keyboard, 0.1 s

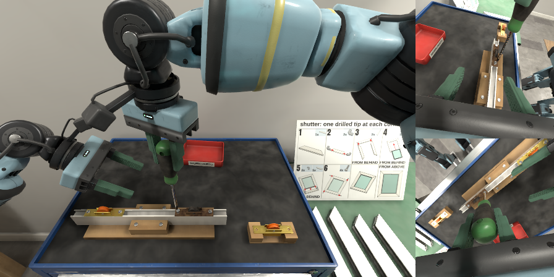R -74 245 251, 0 100 0, -89 0 45, 33. L -174 339 284, 83 56 1, 0 2 -100, 70. Base. Head 0 38. Camera 480, 0 61 79, 100 0 0

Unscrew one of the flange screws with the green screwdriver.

R> e13 x32
